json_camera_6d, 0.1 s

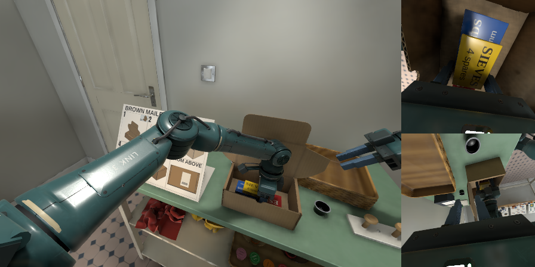R 427 82 469, -64 47 61, -39 48 -78, 32. L 217 233 562, 0 85 52, 39 -48 79, 63. Base. Camera 507, 0 -86 -51
{"right": {"position": [0.427, 0.082, 0.469], "rotation": [0.662, 0.740, 0.122, -0.392, 0.480, -0.785], "gripper": 0.032}, "left": {"position": [0.217, 0.233, 0.562], "rotation": [-0.923, -0.201, 0.329, 0.385, -0.478, 0.789], "gripper": 0.063}, "base": [0.000, 0.000, 0.000]}

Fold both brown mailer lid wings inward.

{"right": {"position": [0.427, 0.082, 0.469], "rotation": [0.662, 0.740, 0.122, -0.392, 0.480, -0.785], "gripper": 0.032}, "left": {"position": [0.217, 0.232, 0.562], "rotation": [-0.923, -0.201, 0.328, 0.385, -0.480, 0.788], "gripper": 0.063}, "base": [0.000, 0.000, 0.000]}
